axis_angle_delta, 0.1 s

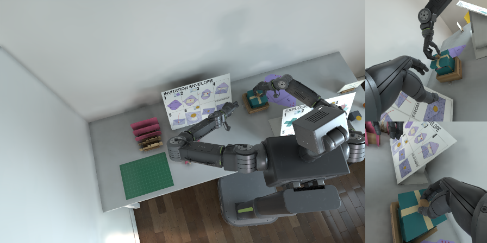R 540 -26 151, -14 10 -98, 56 83 0, 16, tips 12 23 105, 20 50 105, 5 53 104, -8 36 47, -19 35 43. L 438 153 192, 28 -30 -91, -62 67 -41, 56, tips 13 -5 104, 20 -74 105, 5 -74 105, -8 -33 55, -18 -33 50. Base. Camera -131 428 1556, 36 2 -93, -9 -99 -5

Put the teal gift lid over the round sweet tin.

right position: 0.1 -0.1 0.0; gripper: 0.0; thumb: 0.2 2.0 -0.7; index: -0.2 -0.8 -0.3; middle: 0.0 -1.0 -0.4; ring: 0.0 0.0 0.0; little: 0.0 0.0 0.0
left position: 0.0 -0.2 0.0; gripper: 5.6; thumb: 0.0 0.0 0.0; index: 0.0 0.0 0.0; middle: 0.0 0.1 0.0; ring: 0.0 0.0 0.0; little: 0.0 0.0 0.1
base: 0.0 0.0 0.0
